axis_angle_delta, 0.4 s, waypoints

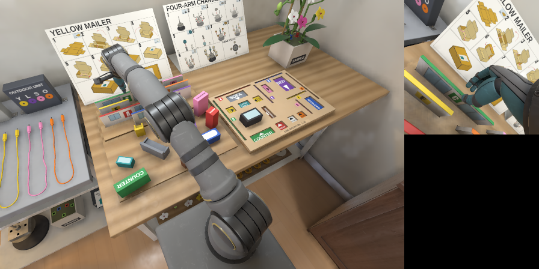R 695 110 99, 0 0 -100, 100 0 0, 17, tips 12 24 104, 18 54 106, 3 54 105. Base. Camera 5 124 612, 53 -29 -80, -48 -88 0

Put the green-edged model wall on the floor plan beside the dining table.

position: -0.1 0.0 -1.3; gripper: 1.6; thumb: 0.0 0.1 0.0; index: 0.0 -0.2 0.0; middle: 0.0 -0.1 0.0
base: 0.0 0.0 0.0
